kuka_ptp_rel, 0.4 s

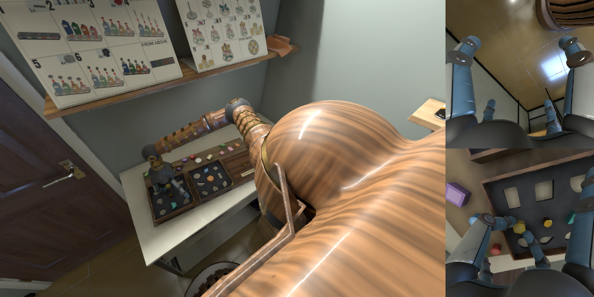R joints 44 78 -112 101 72 -71 -40, 635 -185 46, 0 0 -100, -23 97 0, 28, tips 0 -24 179, 144 0 160, 0 24 179, -138 0 164. L joints 24 76 91 140 -80 -100 -73, 89 614 264, 0 0 -100, 0 -100 0, 195, tips 0 110 179, 110 0 179, 0 -110 179, -110 0 179. Torso joints 461. Base. Head -47 47. Camera 91 -57 855, 46 -50 -73, -73 -68 0

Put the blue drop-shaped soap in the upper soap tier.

R: PTP_REL {A1 1.19, A2 0.62, A3 4.55, A4 -6.07, A5 3.32, A6 -2.49, A7 16.92}
R: GRIP(44.2)
R: SET_thumb({thumb_x 0.0, thumb_y -6.4, thumb_z 0.0})
R: SET_index({index_x 1.6, index_y 0.0, index_z -1.6})
R: SET_middle({middle_x 0.0, middle_y 7.1, middle_z 0.0})
R: SET_ring({ring_x -5.0, ring_y 0.0, ring_z -5.2})
L: PTP_REL {A1 -0.05, A2 0.04, A3 -0.11, A4 0.04, A5 -0.12, A6 -0.02, A7 0.02}
